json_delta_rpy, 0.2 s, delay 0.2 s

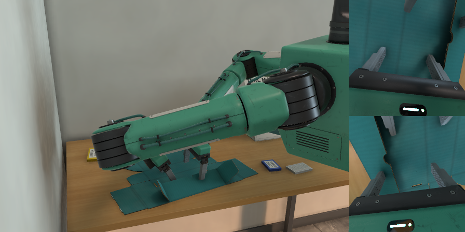R 464 91 46, 15 -6 -99, 92 -35 16, 101. L 533 155 18, -16 -43 -89, -93 36 0, 90. Base. Camera -217 959 649, 63 -70 -34, -75 -66 0

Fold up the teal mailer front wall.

{"right": {"position": {"x": -8.2, "y": 0.0, "z": 21.0}, "rotation": {"roll": 1.3, "pitch": 3.7, "yaw": -4.4}}}
